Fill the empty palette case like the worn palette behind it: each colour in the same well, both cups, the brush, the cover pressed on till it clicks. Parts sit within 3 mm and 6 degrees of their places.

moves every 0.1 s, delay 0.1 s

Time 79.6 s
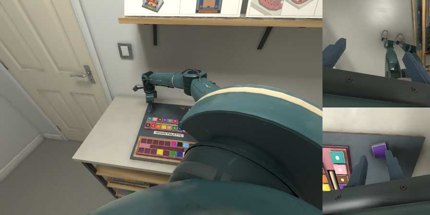C541 R484637405500600499486501599035e533559352 L384562209501600500562500579110e414501140 E448541

hold
hold
hold
hold
R500507500
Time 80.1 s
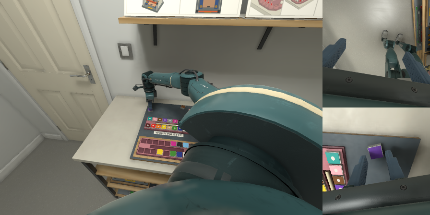C541 R484637406500600500485500599035e530560352 L384562209501600500562500579110e414501140 E448541

R500514499
R499516499
R500513500
R500507500
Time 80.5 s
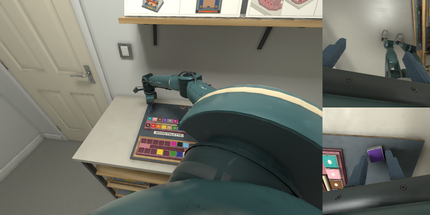C541 R484641406500600500485500599035e528562351 L384562208501600500562500579110e414501140 E448541

hold
hold
R500500500501500500465
hold
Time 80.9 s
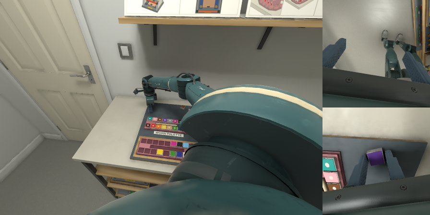C541 R484643406500600500485500599035e528563351 L384562209501600500562500579110e414501140 E448541

hold
hold
R500499500
R500492499
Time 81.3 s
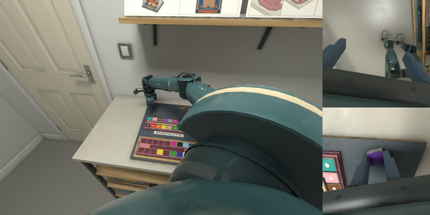C541 R484643406500600501485499599027e528563351 L384562209501600500562500579110e414501140 E448541

R501483497
R504480488499502499500
R507483476498503499500
R511491462497505499500
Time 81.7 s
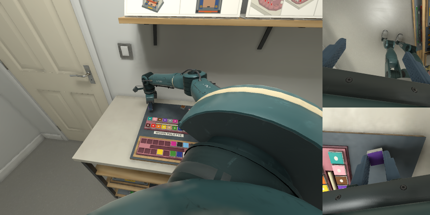C541 R485637403501600500487500599027e533560352 L384562209501600500562500579110e414501140 E448541

R514497451497506498500
R516500446497506498500
R516500444497506498500
R516501444497506498500
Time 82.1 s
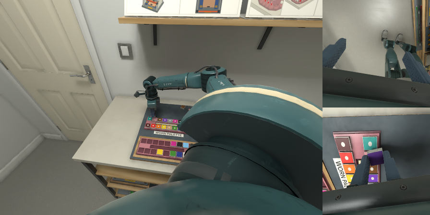C541 R490635383503600498495503600027e549556351 L384562209501600500562500579110e414501140 E448541

R516501445497506497500
R516501445496507497500
R516501446496507497500
R514501449497506498500
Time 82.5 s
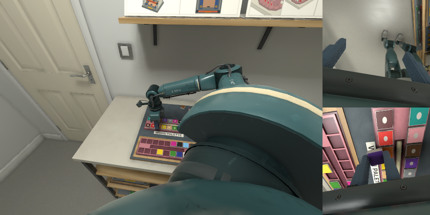C541 R497635360506600494504506600027e560553348 L384562209501600500562500579110e414501140 E448541

R513501455498506498500
R510502465498505498500
R507504476498504498500
R504503487
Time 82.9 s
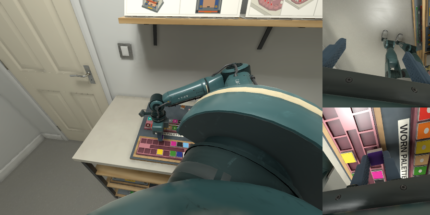C541 R502636343508599491512508599027e566551346 L384562209501600500562500579110e414501140 E448541

hold
hold
hold
R499506500500500499500
R500511499
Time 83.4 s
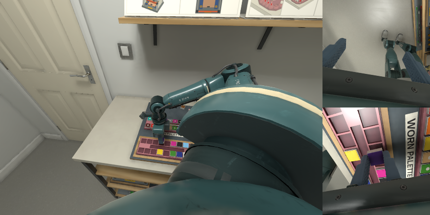C541 R503636341508599490513509599027e566551346 L384562209501600500562500579110e414501140 E448541

R500511500
R500507501
R498504501501500501500
R498502502503500502500
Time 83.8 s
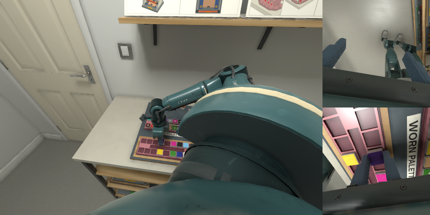C541 R502640341509599490513509599027e565553347 L384562209501600500562500579110e414501140 E448541

R500504501507500505500
R501505500509501507500
R501504500507500505500
R500502500503500502500
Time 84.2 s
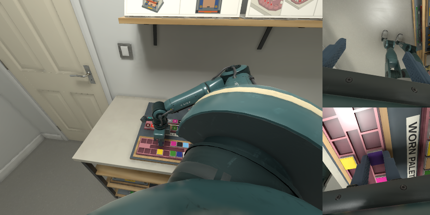C541 R502642341503600498513501599027e567552346 L384562209501600500562500579110e414501140 E448541

R500501500
hold
R500501500499500500510
R500501500499500500508
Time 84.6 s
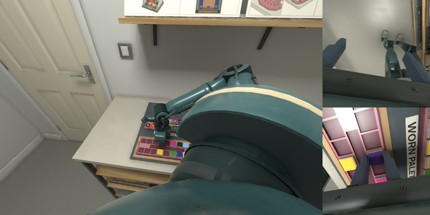C541 R502642341501600501513499599027e567552345 L384562209501600500562500579110e414501140 E448541

hold
hold
R500498500
R501492500
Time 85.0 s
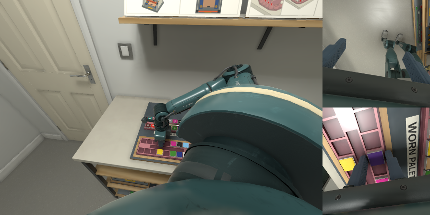C541 R502642341501600500513500599035e567552345 L384562209501600500562500579110e414501140 E448541

R504486501
R514486503
R525490505500500499500
R539495509
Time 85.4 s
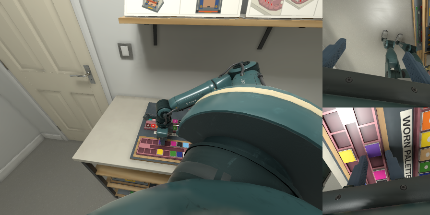C541 R506637342501600500513500599035e571549344 L384562209501600500562500579110e414501140 E448541

R549499511500500499500
R554501513
R555501513500500499500e528476475
R554500515
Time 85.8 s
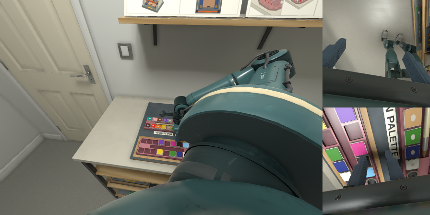C541 R526636346502600500513499599035e582538336 L384562209501600500562500579110e414501140 E448541

R553500515500500499500
R554500515
R553500516500500499500
R554500517
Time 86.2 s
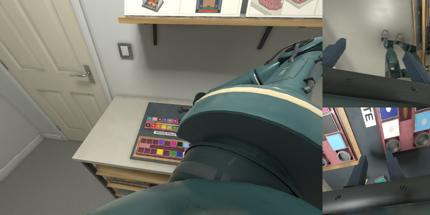C541 R549636352504600500513500599035e591529327 L384562209501600500562500579110e414501140 E448541

R552500517500500499500
R552496518500500498500e508491486
R552492519e509494485
R552493519500500499500e507498489
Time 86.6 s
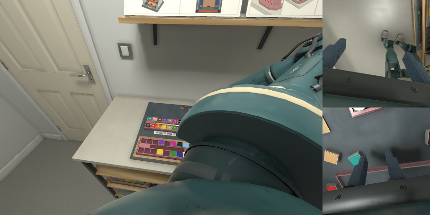C541 R571635359505600500514500599035e595523320 L384562208501600500562500579110e414501140 E448541

R552497519500500499500e505503494
R551500520e504508497
R551501521500500499500e502511501
R551500521500500498500e501513503
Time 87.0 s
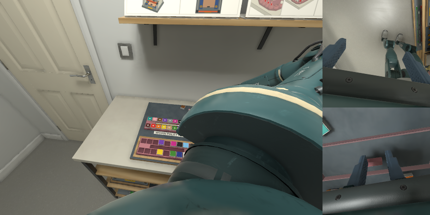C541 R593634367506600499514500599035e597524317 L384562208501600500562499579110e414501140 E448541

R551500522e500517505
R547501521
R541503519500499498500
R531505515
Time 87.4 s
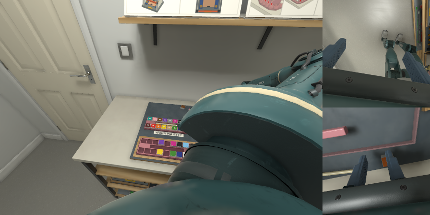C541 R613634376507600499514500599035e597531319 L384562209501600500562499579110e414501140 E448541

R522506511
R512504506
hold
hold
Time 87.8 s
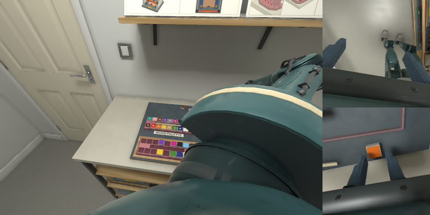C541 R621636380508600498514500599035e594537324 L384562209501600500562500579110e414501140 E448541

hold
hold
R499507498
R499514496500501500500
R499516497
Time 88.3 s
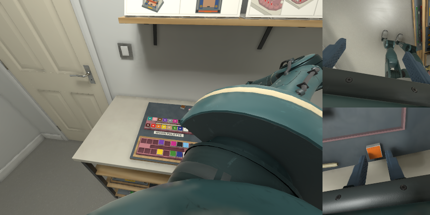C541 R621638379509600499514500599035e594538324 L384562209501600500562500579110e414501140 E448541

R500512499
R500506501
R500502500
hold
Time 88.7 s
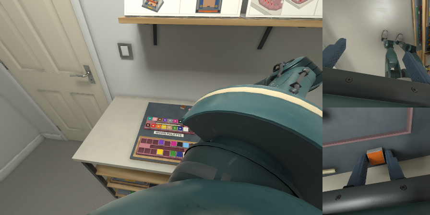C541 R621642379508600499515500599035e592540326 L384562209501600500562500579110e414501140 E448541

R500500500500500500465
hold
R500500500
hold
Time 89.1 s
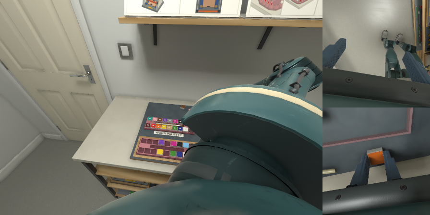C541 R621642379508600499515500599027e592540326 L384562209501600500562500579110e414501140 E448541

R500499499
R499492499
R497484499
R489480496
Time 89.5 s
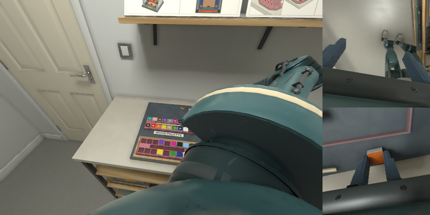C541 R620640378509600499514500599027e593539326 L384562208501600500562500579110e414501140 E448541

R477481493
R463484489499500499500
R453488486498500499500e504479489
R448493484
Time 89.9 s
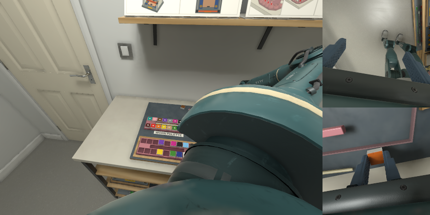C541 R609633375510599498514500599027e596530321 L384562209501600500562500579110e414501140 E448541

R447498483498500500500
R446500482
R446501482498500499500
R447504481
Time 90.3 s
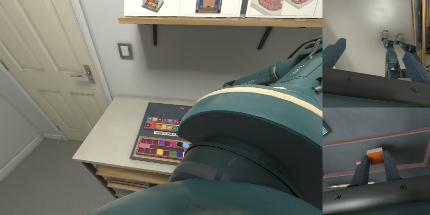C541 R587631368511599497514502599027e595524319 L384562208501600500562500579110e414501140 E448541

R448507480498500500500e494505510
R448508480498500500500e494509511
R447507480e492513514
R448504480498501499500
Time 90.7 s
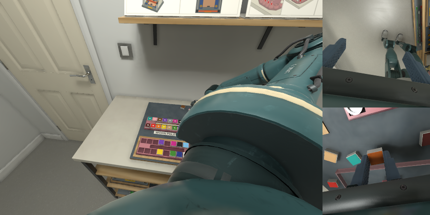C541 R565634360512599495514504599027e593525324 L384562209501600500562500579110e414501140 E448541

R448501480
R448500478498500499500
R448500477
R448500477498500499500
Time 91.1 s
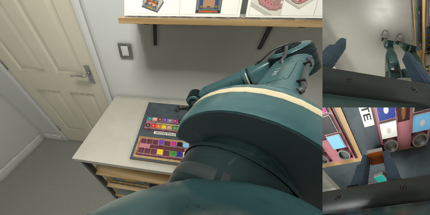C541 R543635351514599493514505599027e588531331 L384562209501600500562500579110e414501140 E448541

R449500477498500499500
R449500477
R449500476499500499500
R449500475
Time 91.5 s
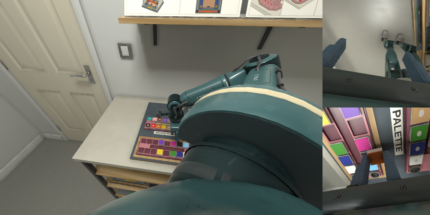C541 R521635342515598491514507599027e579542339 L384562209501600500562500579110e414501140 E448541

R450499475498500499500
R453499477
R459500479498499499500e461521513
R469503483
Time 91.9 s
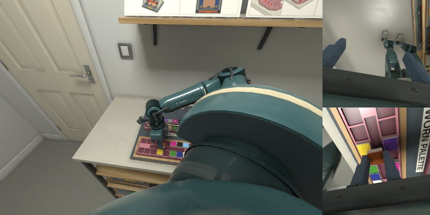C541 R501635332516598489514509599027e564554347 L384562209501600500562500579110e414501140 E448541

R478504488
R489504494
hold
hold
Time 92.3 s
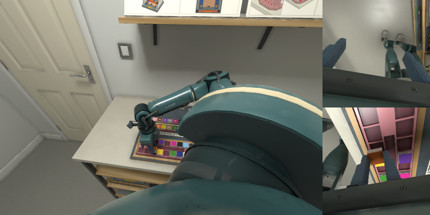C541 R493636328517598489513509599027e553559349 L384562209501600500562500579110e414501140 E448541

hold
R500505500500500499500
R500510501
R500510501
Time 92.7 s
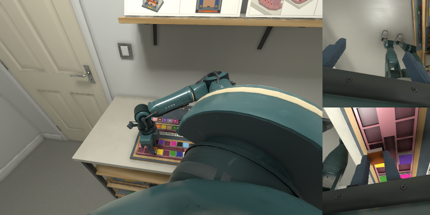C541 R493637328518598488514509599027e553560349 L384562209501600500562500579110e414501140 E448541

R499506501
R499504501502500501500
R499503502503501502500
R500504501507501505500
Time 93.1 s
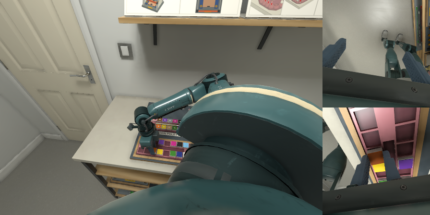C541 R493640328517598490514508599027e552561349 L384562209501600500562500579110e414501140 E448541

R501505499509500507500
R501504499507500505500
hold
hold
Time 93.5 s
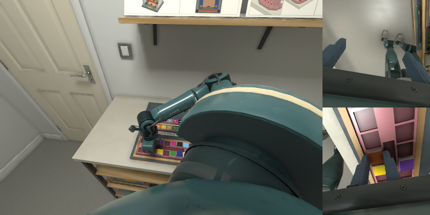C541 R493641328509600500514499599027e555561349 L384562209501600500562500579110e414501140 E448541

R501501500500500499510
R501501500500500500508
hold
hold
hold
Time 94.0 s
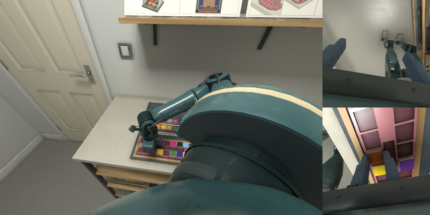C541 R493641328509600500514499599027e555561349 L384562209501600500562500579110e414501140 E448541

hold
R499498500
R500492501
R501486503
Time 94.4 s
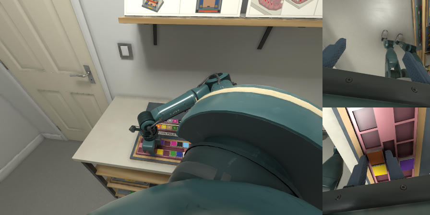C541 R493641328510600500514499599035e555561348 L384562209501600500562500579110e414501140 E448541

R506487511500501500500
R512491521500502500500
R519495534500504501500
R523498542500504502500
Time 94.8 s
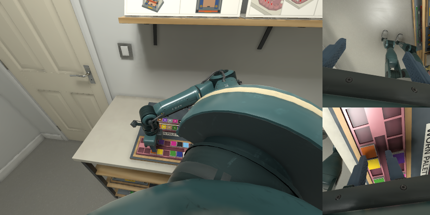C541 R495637333509600499515499599035e559557348 L384562209501600500562500579110e414501140 E448541

R525500546501505502500
R526500546501505501500
R526500546501505501500
R525500546500505501500
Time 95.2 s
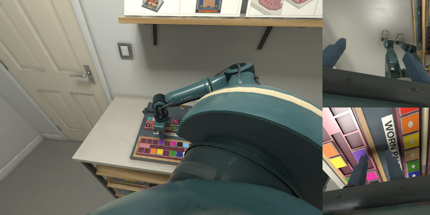C541 R506636351507600499522499598035e569550345 L384562209501600500562500579110e414501140 E448541

R525501546501505502500
R526500546501504502500
R526500545501504501500
R525500546501505501500
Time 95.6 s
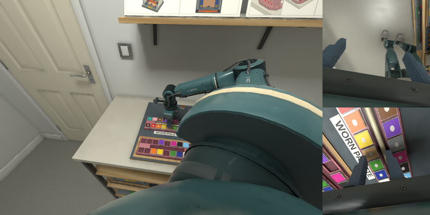C541 R516636370505600499529499596035e573546343 L384562209501600500562500579110e414501140 E448541

R525500546501505501500
R525500546500505502500
R525500545500505502500
R526500545501505501500
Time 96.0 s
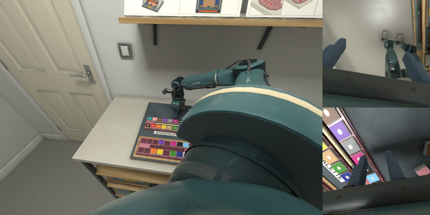C541 R527636389503600499535500594035e573547343 L384562209501600500562500579110e414501140 E448541

R524500542501504501500
R521500538501504501500e483507507
R516501529501504501500e483508508
R511500521501503501500
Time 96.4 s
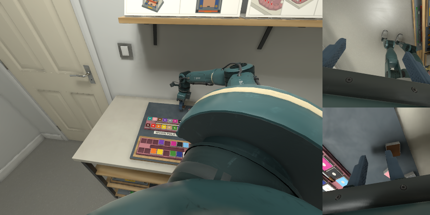C541 R537636407501600499541501591035e567551346 L384562209501600500562500579110e414501140 E448541

R506501510
R502500504
hold
hold
